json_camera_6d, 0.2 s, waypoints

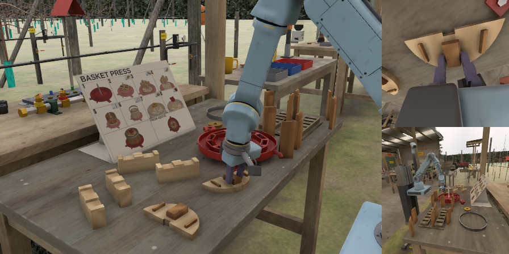R 105 136 909, -9 88 46, 81 -20 55, 27. Base. Camera 1256, -1 -95 -32
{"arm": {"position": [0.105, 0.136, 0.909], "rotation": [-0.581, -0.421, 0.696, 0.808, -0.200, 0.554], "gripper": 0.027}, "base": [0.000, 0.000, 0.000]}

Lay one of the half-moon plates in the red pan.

{"arm": {"position": [0.105, 0.117, 0.905], "rotation": [-0.567, -0.424, 0.706, 0.819, -0.195, 0.540], "gripper": 0.001}, "base": [0.000, 0.000, 0.000]}
